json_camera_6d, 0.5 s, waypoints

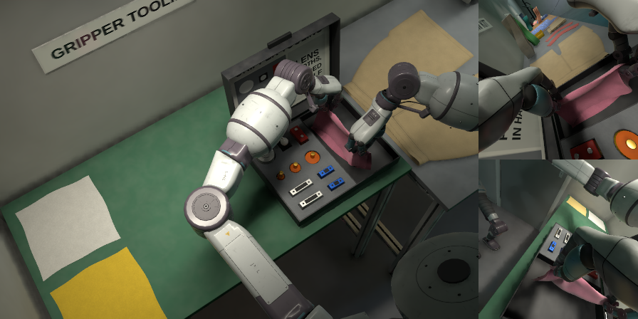R 367 -30 1581, 4 49 87, -83 50 -24, 0, tips 18 47 154, 26 64 155, 6 62 154. L 266 -161 1669, 4 49 87, -84 49 -24, 0, tips 21 -65 149, 30 -81 154, 6 -85 153. Base. Camera 1490, -4 -49 -87
{"right": {"position": [0.367, -0.030, 1.581], "rotation": [0.550, 0.714, -0.433, -0.834, 0.497, -0.240], "gripper": 0.000, "thumb": [0.018, 0.047, 0.154], "index": [0.026, 0.064, 0.155], "middle": [0.006, 0.062, 0.154]}, "left": {"position": [0.266, -0.161, 1.669], "rotation": [0.546, 0.721, -0.427, -0.837, 0.492, -0.238], "gripper": 0.000, "thumb": [0.021, -0.065, 0.149], "index": [0.030, -0.081, 0.154], "middle": [0.006, -0.085, 0.153]}, "base": [0.000, 0.000, 0.000]}

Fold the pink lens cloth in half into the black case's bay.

{"right": {"position": [0.335, -0.019, 1.558], "rotation": [0.551, 0.713, -0.434, -0.833, 0.497, -0.241], "gripper": 0.000, "thumb": [0.024, 0.074, 0.143], "index": [0.028, 0.045, 0.147], "middle": [0.007, 0.056, 0.151]}, "left": {"position": [0.237, -0.155, 1.643], "rotation": [0.545, 0.720, -0.429, -0.837, 0.492, -0.239], "gripper": 0.000, "thumb": [0.023, -0.077, 0.144], "index": [0.030, -0.068, 0.150], "middle": [0.006, -0.085, 0.152]}, "base": [0.000, 0.000, 0.000]}
